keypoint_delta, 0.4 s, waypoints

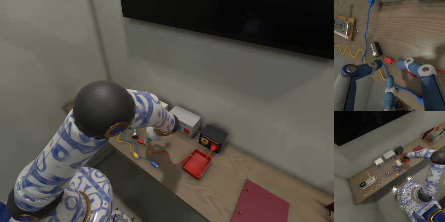R -72 606 524, -36 80 49, 48 60 -64, 32, tips 0 -24 147, 21 12 147, -21 12 147. Base. Camera 705, 2 65 76, 100 -2 0

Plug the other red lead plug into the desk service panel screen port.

R501515515464497471478498486t500500500i500500501m500500500 B500500500
